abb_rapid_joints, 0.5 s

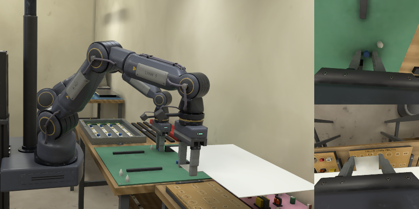R joints 45 29 -12 56 -6 80 -54, 357 -662 148, 0 0 -100, 0 100 0, 59. L joints -20 59 11 74 -32 61 45, 526 -30 16, 0 0 -100, 1 100 0, 28. Torso joints 444. Base. Camera -70 -1522 465, 35 92 -15, 94 -35 6
T_ROB_R: MoveAbsJ [44.9,28.9,-11.8,55.5,-5.9,79.7,-54.3], vmax, fine, tool0;
T_ROB_R: g_MoveTo 59.4;
T_ROB_L: MoveAbsJ [-20.2,58.9,11.4,73.8,-31.7,61.5,45.1], vmax, fine, tool0;
T_ROB_L: g_MoveTo 28.0;
Set_torso [444.4];
Set_base [0.0,0.0,0.0];

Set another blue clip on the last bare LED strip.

T_ROB_R: MoveAbsJ [45.1,28.7,-11.7,55.8,-5.6,79.3,-54.5], vmax, fine, tool0;
T_ROB_R: g_MoveTo 49.5;
T_ROB_L: MoveAbsJ [-20.2,58.9,11.3,73.8,-31.7,61.6,45.1], vmax, fine, tool0;
T_ROB_L: g_MoveTo 0.0;
